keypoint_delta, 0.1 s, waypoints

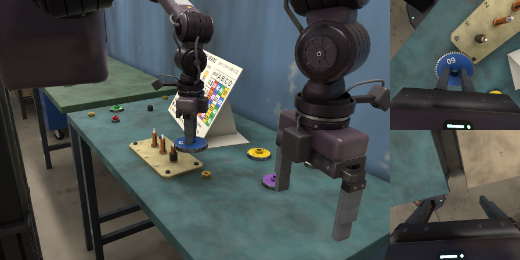R 156 272 402, 0 100 0, 39 0 -92, 110. L -11 372 859, 0 100 0, 25 0 97, 25. Base. Camera 1362, 0 38 93, 100 0 0

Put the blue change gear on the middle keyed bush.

R500500499501501500501500500 L442498591486501479511501525 B500500500
